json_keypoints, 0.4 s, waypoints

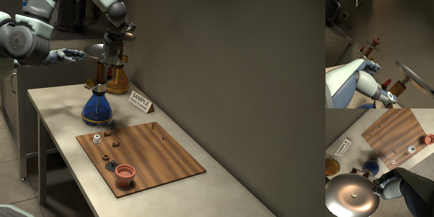R 411 -286 323, 52 72 -47, -26 -39 -88, 0, tips 12 34 104, 19 44 105, 5 43 104, -9 36 47. L 451 -138 270, 16 -99 -1, -99 -16 0, 76, tips 12 5 104, 18 -83 105, 3 -84 105, -10 -83 102. Base. Camera -751 -937 834, 84 28 -46, 39 -91 15
{"right": {"points": [349.4, -372.3, 378.9, 413.9, -282.4, 331.5, 408.7, -290.1, 313.8], "thumb": [11.5, 33.9, 104.2], "index": [19.3, 43.8, 105.1], "middle": [4.6, 43.0, 104.0], "ring": [-8.5, 35.8, 46.8]}, "left": {"points": [431.9, -19.7, 271.0, 403.6, -145.8, 270.0, 498.3, -130.5, 269.8], "thumb": [12.3, 4.8, 104.2], "index": [17.8, -83.4, 105.5], "middle": [3.0, -83.9, 105.5], "ring": [-10.0, -83.5, 102.3]}, "base": [0.0, 0.0, 0.000]}

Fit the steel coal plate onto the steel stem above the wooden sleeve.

{"right": {"points": [352.0, -372.8, 375.7, 415.9, -281.8, 329.5, 410.4, -289.1, 311.8], "thumb": [9.5, 58.9, 91.1], "index": [18.5, 36.2, 102.1], "middle": [4.0, 29.1, 95.9], "ring": [-8.5, 34.9, 47.6]}, "left": {"points": [433.2, -19.4, 270.4, 403.6, -145.4, 269.6, 499.2, -130.7, 269.6], "thumb": [12.1, 4.9, 104.2], "index": [17.8, -84.0, 105.6], "middle": [2.9, -83.7, 105.5], "ring": [-9.9, -83.1, 102.2]}, "base": [0.0, -0.3, 0.001]}
